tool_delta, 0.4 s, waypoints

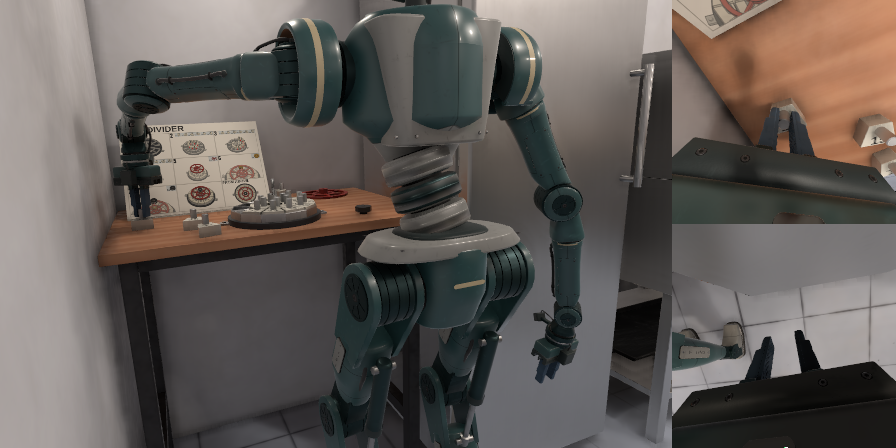R 535 689 1090, -11 97 22, 90 0 43, 30. L -519 209 1160, -1 100 -1, 97 0 -23, 15. Base. Camera 1131, -1 22 98, 100 4 0

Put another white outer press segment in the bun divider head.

R500500500501501499500 L514521464500500527490 B500500500
